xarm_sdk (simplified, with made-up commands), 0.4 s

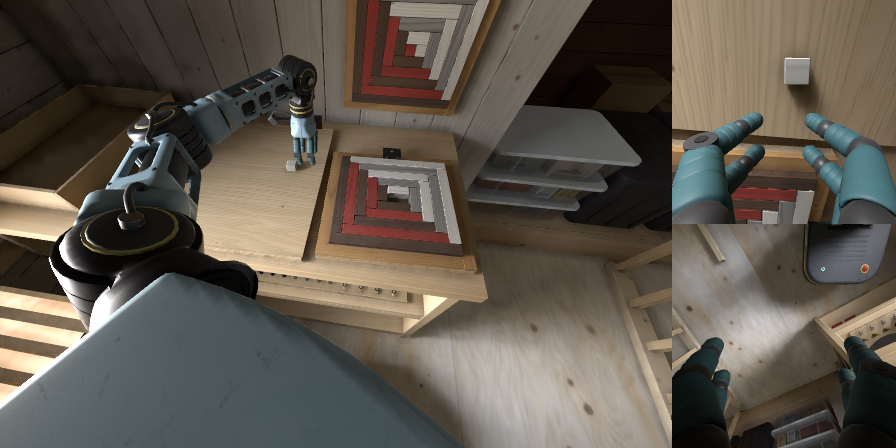R 310 -350 210, 0 0 -100, 0 100 0, 112, tips 19 -66 131, 19 66 131, -19 66 131, -19 -66 131. L 517 471 83, 0 -1 -100, 82 57 0, 39, tips 18 28 131, 19 -28 131, -19 -28 131, -19 28 131. Base. Head 38 55. Camera 112 47 553, 45 35 -82, 61 -79 0
right.set_servo_cartesian([309.7, -349.5, 210.3, 180.0, 0.0, -180.0])
right.set_gripper_position(850)
right.move_thumb(18.6, -65.9, 131.1)
right.move_index(18.6, 65.8, 131.2)
right.move_middle(-18.6, 65.7, 131.2)
right.move_ring(-18.6, -65.7, 131.2)
left.set_servo_cartesian([517.1, 471.2, 82.7, -179.9, 0.5, 124.7])
left.set_gripper_position(298)
left.move_thumb(18.5, 27.6, 131.3)
left.move_index(18.6, -27.8, 131.5)
left.move_middle(-18.6, -27.9, 130.9)
left.move_ring(-18.6, 27.5, 130.5)
base.move(0.0, 0.0, 0.0)
head.move(37.9, 55.1)

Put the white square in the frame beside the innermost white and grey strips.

right.set_servo_cartesian([309.8, -349.7, 210.2, 180.1, 0.1, -180.0])
right.move_thumb(18.6, -65.8, 131.2)
right.move_index(18.6, 65.7, 131.2)
left.set_servo_cartesian([503.7, 514.6, 81.0, -179.8, 0.0, 125.2])
left.set_gripper_position(300)
left.move_thumb(18.5, 27.7, 131.3)
left.move_index(18.6, -28.0, 131.4)
left.move_middle(-18.6, -27.7, 130.9)
left.move_ring(-18.6, 27.7, 130.5)
base.move(0.1, -0.1, 0.0)
head.move(37.8, 55.0)
